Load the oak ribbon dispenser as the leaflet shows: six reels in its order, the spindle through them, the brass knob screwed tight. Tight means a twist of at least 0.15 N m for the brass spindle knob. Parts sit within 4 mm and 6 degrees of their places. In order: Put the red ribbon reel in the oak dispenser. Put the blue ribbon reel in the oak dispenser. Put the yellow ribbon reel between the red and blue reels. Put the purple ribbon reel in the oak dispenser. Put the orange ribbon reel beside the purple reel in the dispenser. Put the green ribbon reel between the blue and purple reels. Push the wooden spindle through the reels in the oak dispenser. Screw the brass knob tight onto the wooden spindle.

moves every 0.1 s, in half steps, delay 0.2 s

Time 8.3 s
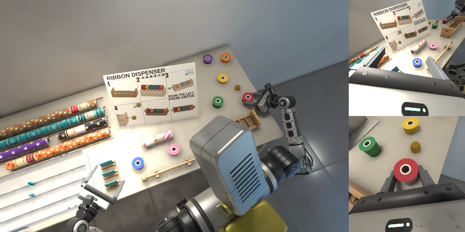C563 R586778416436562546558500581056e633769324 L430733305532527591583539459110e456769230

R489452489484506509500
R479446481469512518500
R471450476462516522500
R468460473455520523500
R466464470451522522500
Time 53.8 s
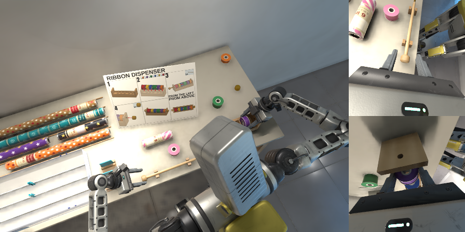C563 R578770377455588482536499407059e658716340 L457769310568568526536500407050e432740225

R500500500
hold
hold
R500484500
R499464504502498501500
R490444520509498510500
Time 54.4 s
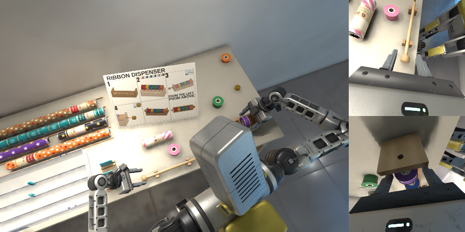C563 R578769377455587482536500407078e658716340 L457768310568568526536500407050e432740225

R481430540516496521500
R474434557526496527500
R471446570537496531500
R473458577546496526500
R476468581549496518500e494506511
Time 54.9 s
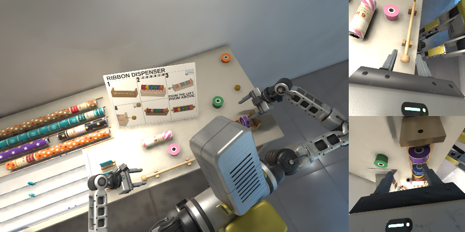C563 R573753389439579497537525411078e657716340 L457768310568568526536500407050e432740225

R480480587550496508500
R487494591552494498500
R490504593551494489500
R492510593551494485500
R494516594547492477500
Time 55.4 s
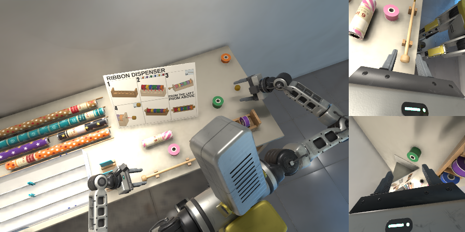C563 R567748413434569529540565435078e655714347 L457768310568568526536500407050e432740225

R496518595545492472500
R499520594544492470500
R499522592541492466500
R498522589538492463500
R498522585536492460500e452478548
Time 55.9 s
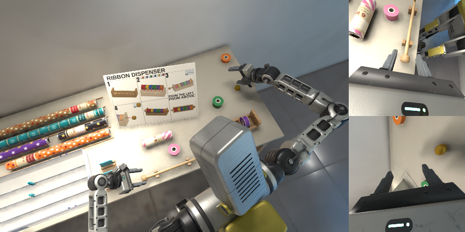C563 R566753439447567552562573469078e646709360 L457768310568568526536500407050e432740225

R499524581535492460500
R501522577535492458500
R503528570532492456500
R502526563530492456500
R501526558529492453500
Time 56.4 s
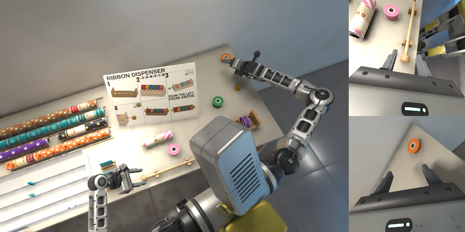C563 R565759461467563570587549497078e632705372 L457768310568568526536500407050e432740225

R502526556527494452500e439506537
R503526555522496453500e439504530
R501526548519496456500e437510530
R501528537512498468500
R501528526506500483500
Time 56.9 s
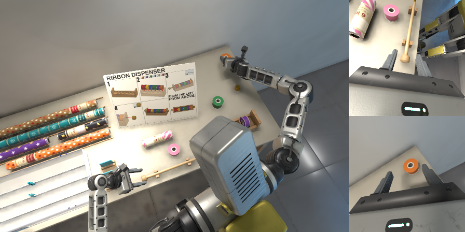C563 R565765476487555583599508511078e616707381 L457768310568568526536500407050e432740225

R501520515
R500512506501500498500
R501504503
hold
hold
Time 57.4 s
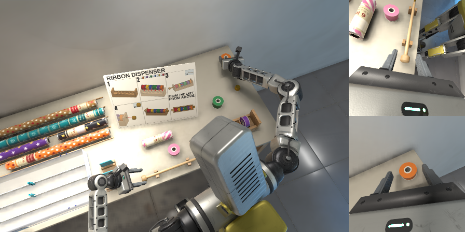C563 R565770480491553584599499511078e610709383 L457768310568568526536500407050e432740225

R499510508
R499522515
R497532520499500502500
R498534523
R497528518
R499522513
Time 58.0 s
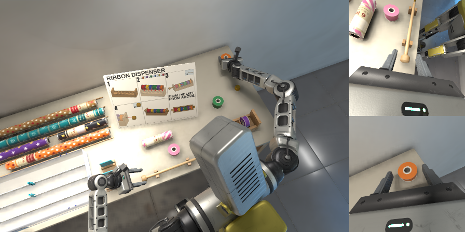C563 R565774483491553584599500511078e606713384 L457768310568568526536500407050e432740225

R499514508
R500508504500500500469
hold
hold
hold
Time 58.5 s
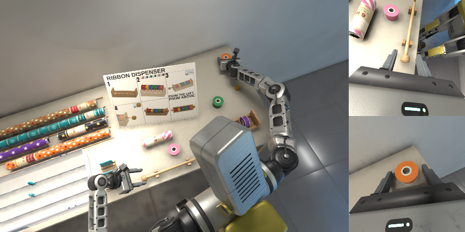C563 R564779487490553584599500511057e601717384 L457768310568568526536500407050e432740225

R500496500
R500484500
R500470494500498496500
R504464467498494478500
R506462440496490460500
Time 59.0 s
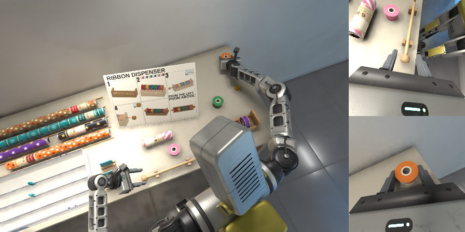C563 R564776486491553584599499512057e603715384 L457768310568568526536500407050e432740225

R504462427494486453500e551460485
R506464421491484450500e546472485
R506468421489484449500
R505470420488482448500
R505472420486482447500e524480488
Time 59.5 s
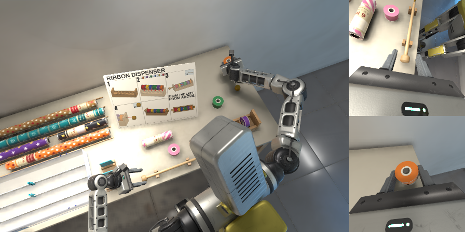C563 R566766467504559581588459525057e615704381 L457768310568568526536500407050e432740225

R504474422485484449500e516486491
R503478424482482451500e504480495
R502480426481482450500e499480497
R501482425478482451500e496490500
R499484425475482452500
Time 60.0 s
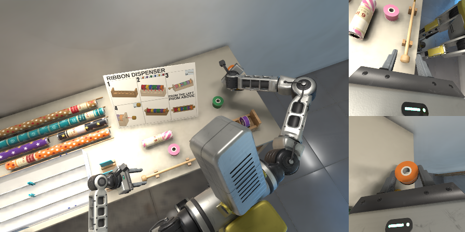C563 R567759447518563575558431544057e619700379 L457769310568568526536500407050e432740225

R500484427475482454500
R500486427472482455500
R501488425470482456500
R503488424467482457500
R508488422463482462500
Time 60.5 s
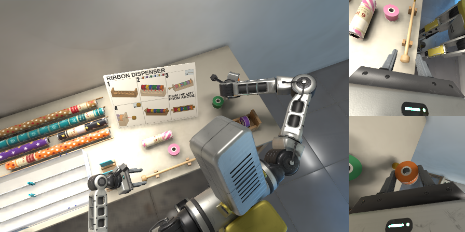C563 R568755425537568563511429570057e615694379 L457768310568568526536500407050e432740225

R513488420460482465500
R522488414456482470500e497474492
R529490413454482476500e511474487
R539492410451484482500e532490484
R547494409451486488500e546504479
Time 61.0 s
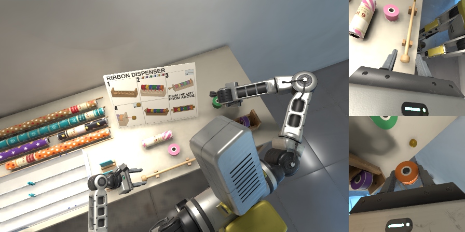C563 R573751402549575544479461590057e615688377 L457768310568568526536500407050e432740225

R549498412455484494500e557512475
R543502420460484498500
R529514447473490498500
R514526473485496499500
R504524489
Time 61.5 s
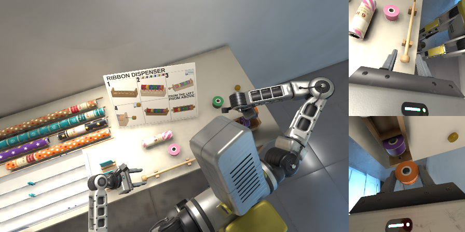C563 R585752381549584522464497593057e628691372 L458768310568568526536500407050e432740225

R501512498497500501500
R500504500
R500502500
hold
hold
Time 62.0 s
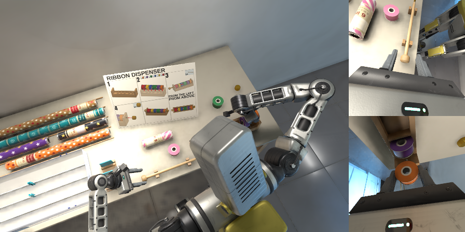C563 R585755380549585519464500593057e629693372 L457768310568568526536500407050e432740225

R502514501
R504532501
R504548501
R504554501500502500500
R502548501
R500534500499500502500
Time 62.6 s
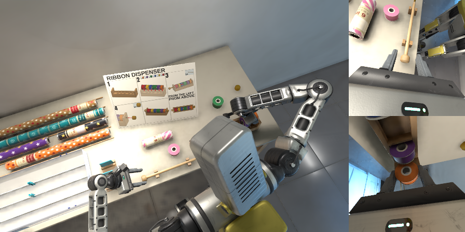C563 R586763380550585519464500593057e627696374 L457768310568568526536500407050e432740225

R500520500
R500510500500500500522
hold
hold
hold
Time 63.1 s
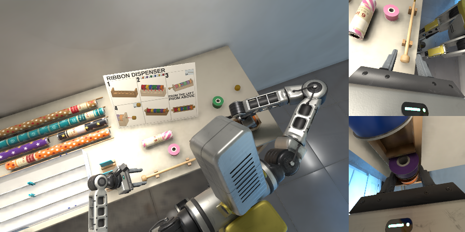C563 R586770380550585519464500593079e626698375 L457768310568568526536500407050e432740225

hold
hold
R500484500
R497466503502500501500e505482493
R482446513511506500500
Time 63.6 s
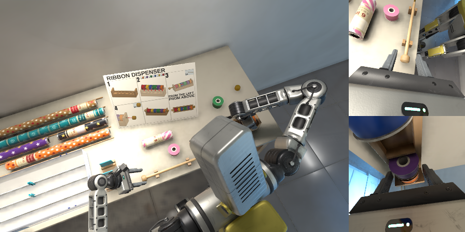C563 R586770380550585519464500593079e626698375 L457768310568568526536500407050e432740225

R465432525524514498500
R448436536537520499500
R439452541544524502500
R443468538544526508500
R453482533544526514500
